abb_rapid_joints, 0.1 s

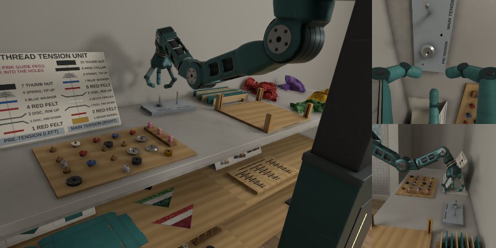R joints 2 58 62 -16 -79 -157, 712 -51 123, 7 0 -100, -89 46 -6, 47, tips 0 -32 137, 27 16 136, -27 16 136. Torso joints 616. Base. Camera -279 596 431, 71 -59 -37, -61 -79 9
MoveAbsJ [1.8,58.1,61.5,-16.5,-78.9,-156.8], vmax, fine, tool0;
g_MoveTo 46.7;
Set_thumb [0.0,-32.1,136.6];
Set_index [27.4,15.8,136.2];
Set_middle [-27.0,15.6,136.3];
Set_torso [615.9];
Set_base [0.0,0.0,0.0];

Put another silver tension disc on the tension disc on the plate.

MoveAbsJ [-1.8,51.0,78.0,-17.8,-88.4,-156.8], vmax, fine, tool0;
g_MoveTo 46.6;
Set_thumb [0.0,-32.1,136.7];
Set_index [27.4,16.0,136.1];
Set_middle [-26.8,15.6,136.2];
Set_base [0.1,0.0,0.0];
